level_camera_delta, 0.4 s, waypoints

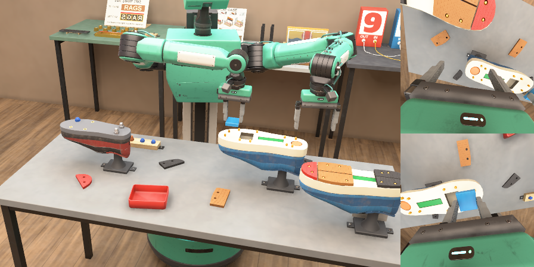R 131 642 1395, -1 100 0, -97 -1 25, 45. L 394 618 1289, 0 100 0, -100 0 8, 110. Base. Camera 907, 1 45 89, 100 -2 0

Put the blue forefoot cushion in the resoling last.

R554522507499498500496 L500500500500500500500 B500500500
